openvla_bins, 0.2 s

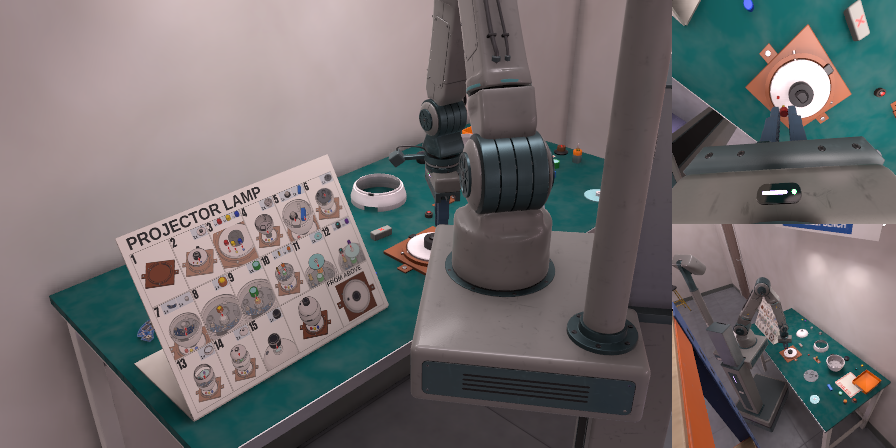R 208 -2 1441, 6 88 48, -7 -47 88, 12. Base. Camera 790, -5 -88 -48

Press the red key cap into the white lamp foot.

128 142 131 127 123 126 0 128 128 128
